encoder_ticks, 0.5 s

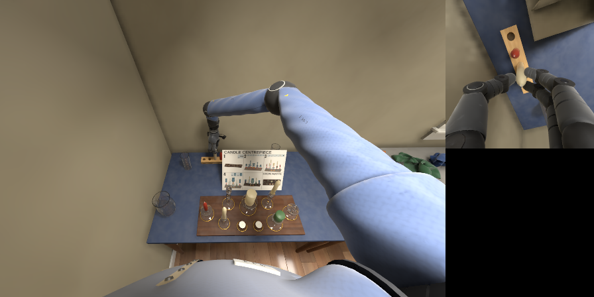R joints 86 2 -122 58 -60 12 -8, 900 49 150, -1 0 -100, -93 37 1, 14, tips 0 -19 176, 15 18 178, -15 17 178. Torso joints 910. Base. Camera 140 -3 984, 68 -1 -74, -1 -100 0
3021,2071,664,2713,1362,2185,1962,14,0,-19,176,15,18,178,-15,17,178,910,0,0,2048

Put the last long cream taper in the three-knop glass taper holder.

3005,2065,658,2696,1372,2181,1956,0,0,-7,172,15,8,175,-15,7,175,909,0,0,2048
